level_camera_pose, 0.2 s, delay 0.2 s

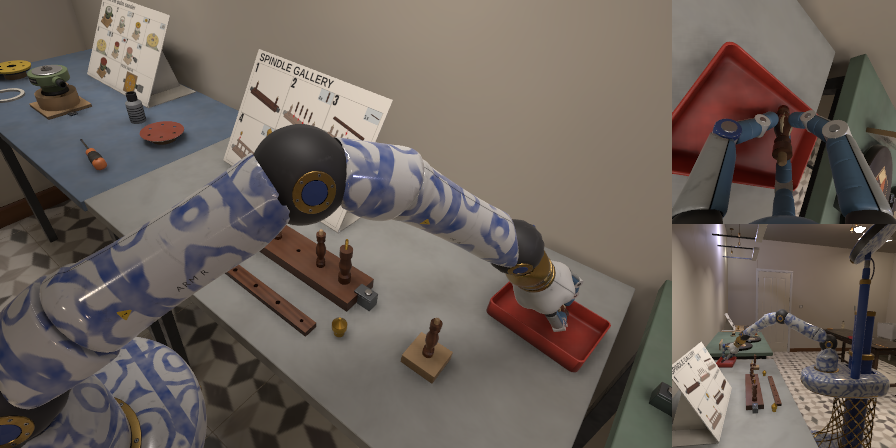R 405 569 478, 61 75 24, 66 -33 -67, 16, tips 0 -16 146, 13 7 147, -15 8 147. Base. Camera 616, 2 64 77, 100 -3 0
R601642369561575524566467433016t500500500i500500500m500500500 B500500500

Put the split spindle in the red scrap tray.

R601642370561575524566467433026t500493500i507504500m494503500
